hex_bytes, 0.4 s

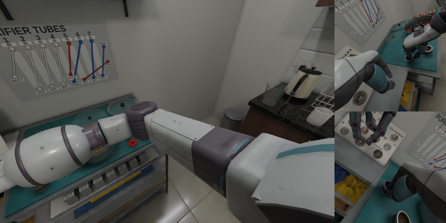R -582 517 239, -15 97 19, -61 -24 76, 0, tips 21 46 154, 25 67 156, 8 54 93. L -735 420 165, 0 100 -3, -19 -3 -98, 3, tips 22 -41 153, 24 -75 155, 8 -54 93. Base. Camera 1420, 0 62 78, 100 0 0

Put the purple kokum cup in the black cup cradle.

5DA8F651E8037CA8C1FFF80E86D7CD80E78D7D08008047D6800800800800800800F9E800800800800800800800800800800800800
